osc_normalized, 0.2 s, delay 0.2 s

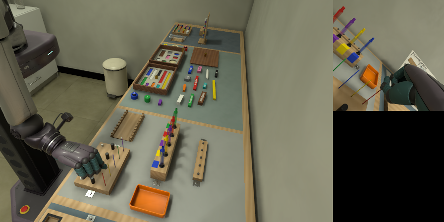R 504 -245 99, 47 -16 -86, 88 1 48, 0, tips 35 65 102, 19 43 64, 6 40 64, -10 37 58, -22 38 55. Base. Camera 752 -544 649, -16 75 -64, 97 25 5

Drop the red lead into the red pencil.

[-0.021, 0.015, -0.006, 0.011, -0.003, 0.016, 1.00, 0.000, 0.000, 0.000, 0.000, 0.000, 0.000, 0.000, 0.000, 0.000, 0.000, 0.000, 0.000, 0.000, 0.000, 0.000, 0.000, 0.000, 0.000]
